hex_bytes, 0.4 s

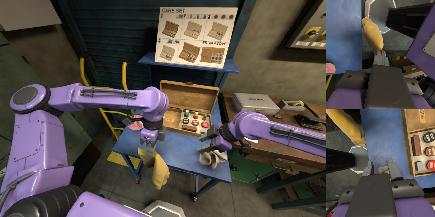R 171 451 239, -48 87 13, 25 -1 97, 43. L -47 411 185, -9 94 -34, -24 -35 -90, 2. Base. Camera 1411, 0 69 72, 100 0 0

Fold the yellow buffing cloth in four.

8008008008008008008B67FB71AA1F7B17F87FDFFF800800800
